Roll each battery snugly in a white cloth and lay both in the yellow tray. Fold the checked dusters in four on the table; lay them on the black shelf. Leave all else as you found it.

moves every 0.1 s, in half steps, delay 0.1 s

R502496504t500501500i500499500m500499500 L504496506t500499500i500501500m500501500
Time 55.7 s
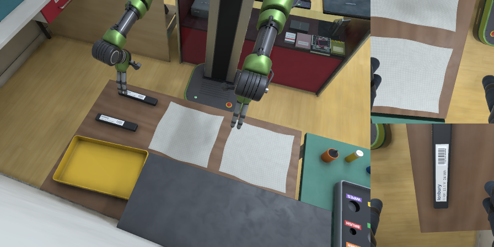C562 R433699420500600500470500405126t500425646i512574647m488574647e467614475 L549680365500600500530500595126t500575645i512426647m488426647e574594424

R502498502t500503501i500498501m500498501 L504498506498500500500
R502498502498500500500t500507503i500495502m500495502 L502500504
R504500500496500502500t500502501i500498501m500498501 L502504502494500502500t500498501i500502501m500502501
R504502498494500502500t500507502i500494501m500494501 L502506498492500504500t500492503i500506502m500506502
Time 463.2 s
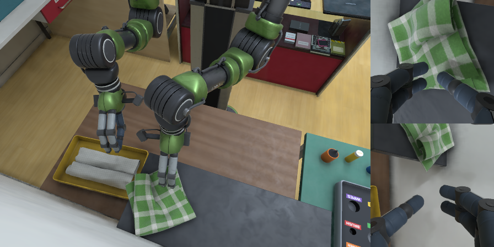C562 R453633309503556417491418444021t500481646i512518646m488518647e466625421 L488643289489574434512567573011t500515645i512486647m488486647e546616374

hold
hold
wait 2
R506498502
L502498502
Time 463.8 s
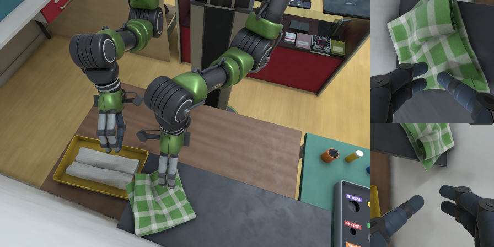C562 R453634309503556417491418444021t500481646i512518646m488518647e466625421 L488643288489574434512567573012t500515645i512486647m488486647e546616374

hold
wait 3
L502500502
L502504502
L502506502
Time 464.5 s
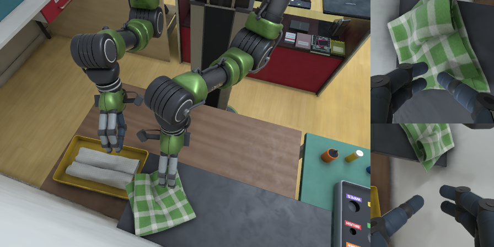C562 R453634309503556417491418444021t500481646i512518646m488518647e466625421 L488643288489574434512567573012t500515645i512486647m488486647e546616374

L502510502
L502512502
L502514502
L502514502
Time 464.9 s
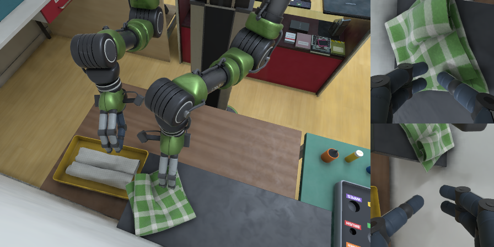C562 R453633309503556417491418444021t500481646i512518646m488518647e466625421 L488644288489574434512567573012t500515645i512486647m488486647e547616374

L502512502
L502512502
L502512502
L502496500t500504502
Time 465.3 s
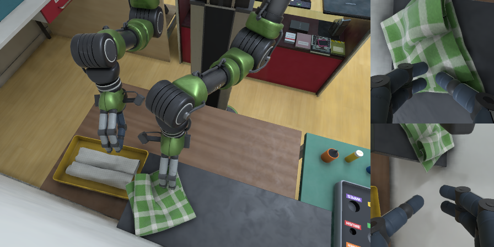C562 R453633309503556417491418444021t500481646i512518646m488518647e466625421 L488646289489574434512567573009t500512644i512486647m488486647e547617375

hold
Lt500507503
hold
L502500502
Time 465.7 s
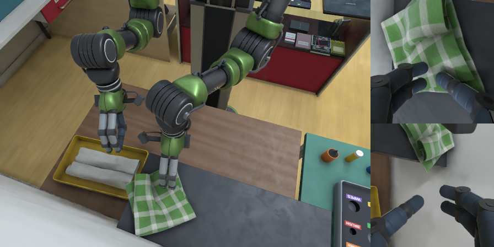C562 R453634309503556417491418444021t500481646i512518646m488518647e466625421 L488646288489574434512567573010t500513645i512486647m488486647e547617374

Lt500505501
R504498502 L504502502500502500500
R506498500500498500500 L508502500500504500500t500505501
R510498496502496500500 L516502498500510502500
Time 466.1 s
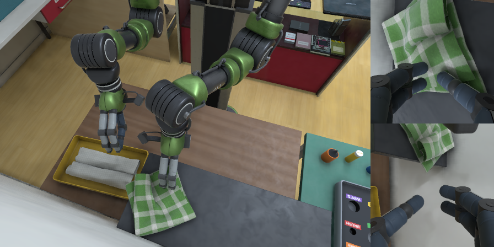C562 R453633309503556417491418444021t500481646i512518646m488518647e466625421 L488645288489574434513567573011t500515645i512486647m488486647e547617374

R516496494502492500500 L524502496500514502500
R522496492504490498500 L532502491500518504500
R530496489504490498500 L536502487500522504500
R534498487504490498500t500501500 L538502485500524506500t500505502
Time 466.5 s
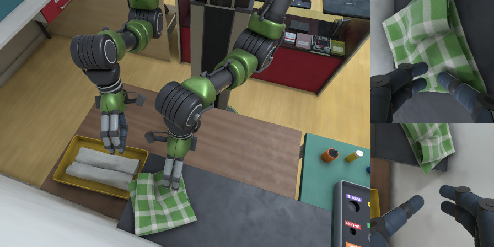C562 R456633308507557418493419442021t500481646i512518646m488518647e466625420 L491645287482574435517567572012t500515645i512486647m488486647e549618375

R538500487504490498500 L538502485500526508500
R538500485502488496500 L538502485500528508500
R540498485502488496500 L538502485502528508500
R540498485502490496500i500499500m500499500 L536502485502528508500
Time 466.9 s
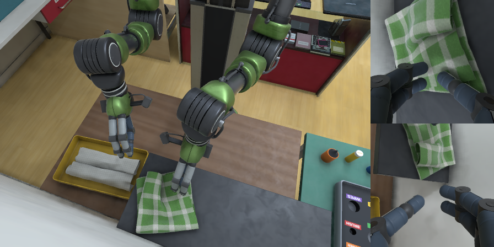C562 R462633305513559420495420440020t500481646i512518646m488518647e467624416 L496645285470573439525568569012t500515646i512486647m488486647e554619375

R542500487504490498500 L536504485502528508500
R542500487504490498500 L534504485502526508500
R542500487504490498500 L534504485502524506500t500505501
R540500487502492496500t500501500 L532504487502522506500
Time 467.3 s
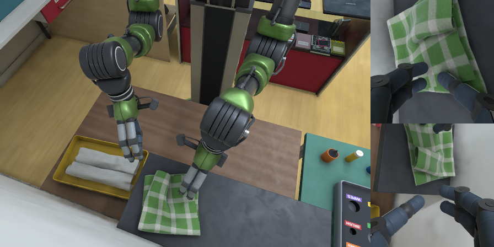C562 R468633303518560422497421439019t500482646i512517646m488517647e467623413 L501645282457572446532568566012t500515646i512486647m488486647e558619374

R540500487502492496500 L532502487502522506500
R538500485504492496500 L530502487504522506500
R540500485504492498500 L530502487504522504500
R540500487504492498500i500499500m500499500 L528502488504520504500
